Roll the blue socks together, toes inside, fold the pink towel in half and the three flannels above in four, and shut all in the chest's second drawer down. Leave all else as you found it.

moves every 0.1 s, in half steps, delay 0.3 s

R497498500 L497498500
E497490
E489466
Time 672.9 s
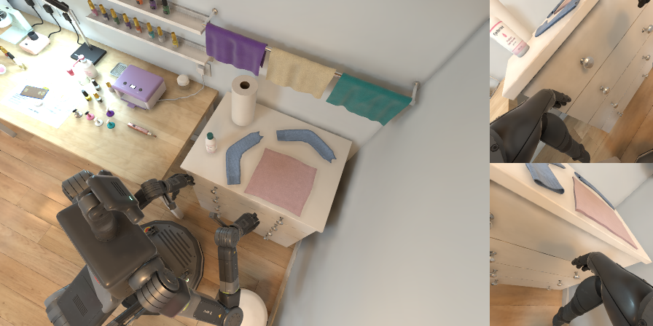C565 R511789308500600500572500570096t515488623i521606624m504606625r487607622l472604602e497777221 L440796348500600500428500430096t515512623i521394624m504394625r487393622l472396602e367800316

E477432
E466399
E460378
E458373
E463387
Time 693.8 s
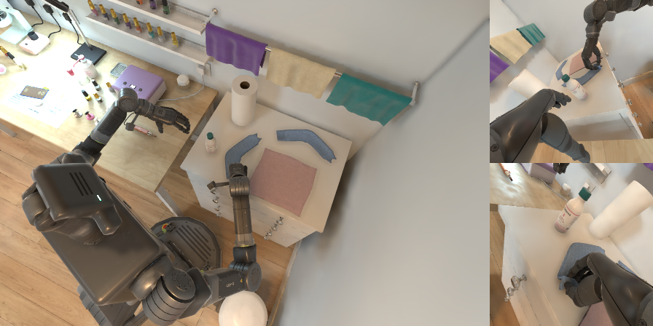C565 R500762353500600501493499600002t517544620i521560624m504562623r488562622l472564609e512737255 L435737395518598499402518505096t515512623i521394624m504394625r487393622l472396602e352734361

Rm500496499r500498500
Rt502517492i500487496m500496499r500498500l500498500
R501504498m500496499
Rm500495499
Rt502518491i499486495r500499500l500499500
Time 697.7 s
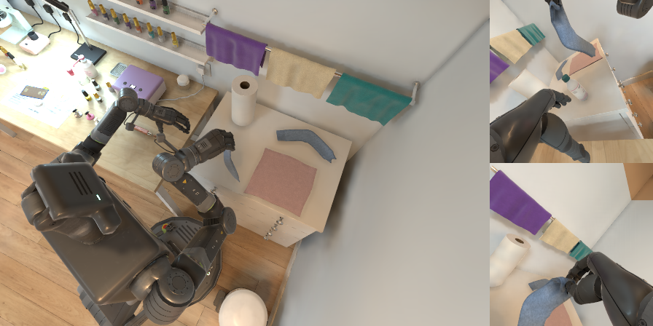C565 R492687357548579537563439549000t515547621i520560625m504558625r488554622l472556609e489726298 L435737396518598499402518505096t515512623i521394624m504394625r487393622l472396602e352734361

hold
hold
hold
hold
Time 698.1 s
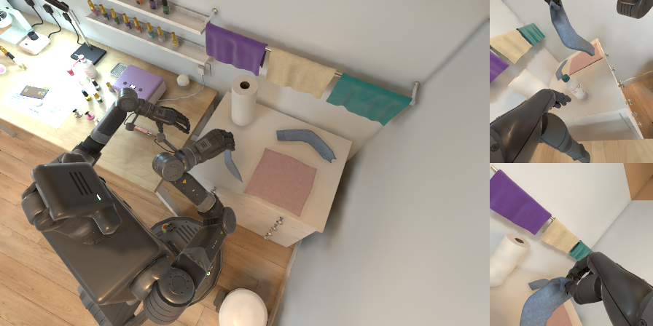C565 R492687357548579537563439549000t515547621i520560625m504558625r488554622l472556609e489726298 L435737396518598499402518505096t515512623i521394624m504394625r487393622l472396602e352734361

hold
hold
hold
hold
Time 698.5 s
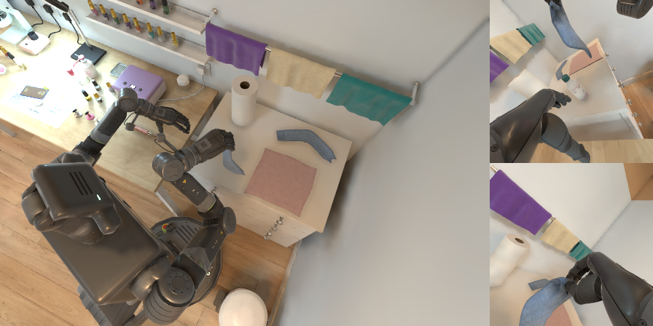C565 R492687357548579537563439549000t515546621i520560625m504558625r488554622l472556609e489726298 L435737396518598499402518505096t515512623i521394624m504394625r487393622l472396602e352734361

hold
hold
hold
hold
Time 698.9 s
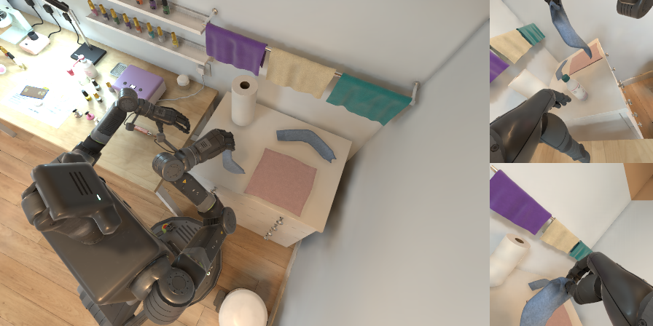C565 R492687357548579537563439549000t515546621i520560625m504558625r488554622l472556609e489726298 L435737396518598499402518505096t515512623i521394624m504394625r487393622l472396602e352734361

hold
hold
hold
hold
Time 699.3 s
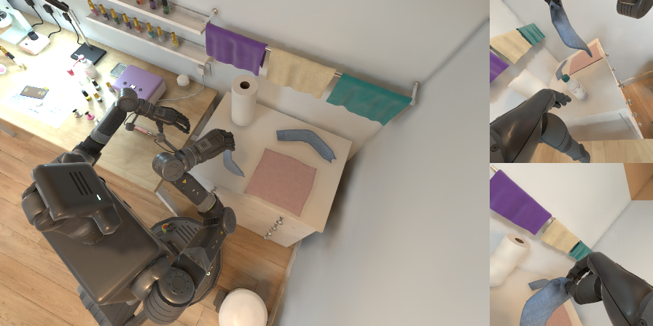C565 R492687357548579537563439549000t515546621i520560625m504558625r488554622l472556609e489726298 L435737396518598499402518505096t515512623i521394624m504394625r487393622l472396602e352734361

hold
hold
hold
hold
hold
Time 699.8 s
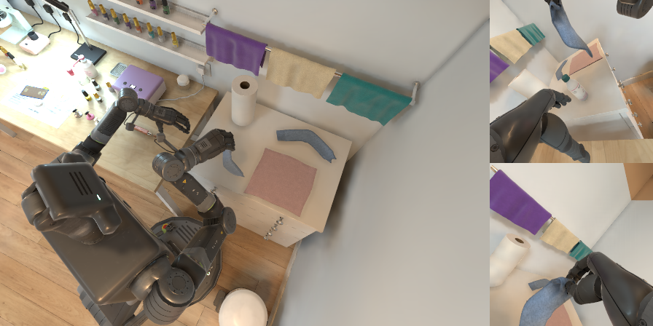C565 R492687357548579537563439549000t515546621i520560625m504558625r488554622l472556609e489726298 L435737396518598499402518505096t515512623i521394624m504394625r487393622l472396602e352734361

hold
hold
hold
hold
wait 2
